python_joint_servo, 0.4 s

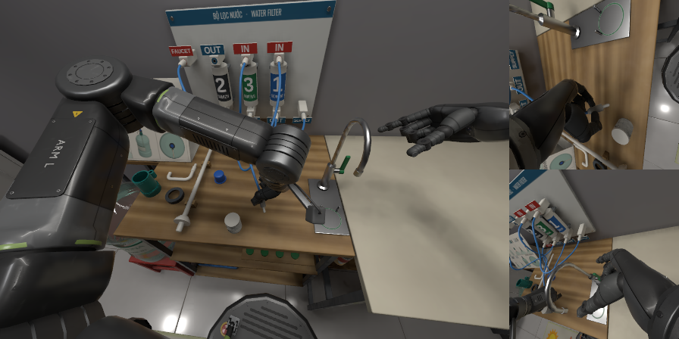R joints -38 121 51 102 -32 41 -146, 525 -158 244, -28 81 -52, 95 15 -28, 72, tips 15 -12 123, 15 106 124, 6 44 74, -10 40 66, -21 39 60. L joints 118 26 -103 122 84 -91 55, 397 105 84, -21 56 -80, -77 41 49, 2, tips 18 -34 106, 18 -58 108, 7 -45 63, -10 -43 57, -22 -42 51. Torso joints 182. Base. Head 18 39. Camera 175 25 481, 61 24 -75, 30 -95 -6
right.servo_j([-0.665, 2.117, 0.893, 1.773, -0.558, 0.713, -2.548])
right.gripper.move(0.072)
right.move_thumb(0.015, -0.012, 0.123)
right.move_index(0.015, 0.106, 0.124)
right.move_middle(0.006, 0.044, 0.074)
right.move_ring(-0.010, 0.040, 0.066)
right.move_little(-0.021, 0.039, 0.060)
left.servo_j([2.053, 0.447, -1.799, 2.137, 1.464, -1.581, 0.955])
left.gripper.move(0.002)
left.move_thumb(0.018, -0.034, 0.106)
left.move_index(0.018, -0.058, 0.108)
left.move_middle(0.007, -0.045, 0.063)
left.move_ring(-0.010, -0.043, 0.057)
left.move_little(-0.022, -0.042, 0.051)
torso.move(0.182)
base.move(0.000, 0.000, 0.000)
head.move(0.312, 0.682)

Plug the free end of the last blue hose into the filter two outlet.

right.servo_j([-0.665, 2.118, 0.892, 1.774, -0.559, 0.713, -2.547])
right.move_index(0.016, 0.106, 0.124)
right.move_middle(0.006, 0.043, 0.074)
right.move_little(-0.022, 0.039, 0.060)
left.servo_j([2.081, 0.492, -1.641, 1.971, 1.776, -1.619, 1.089])
left.gripper.move(0.000)
left.move_thumb(0.020, -0.049, 0.098)
left.move_index(0.022, -0.042, 0.099)
left.move_middle(0.007, -0.046, 0.061)
left.move_ring(-0.010, -0.043, 0.055)
left.move_little(-0.021, -0.042, 0.050)
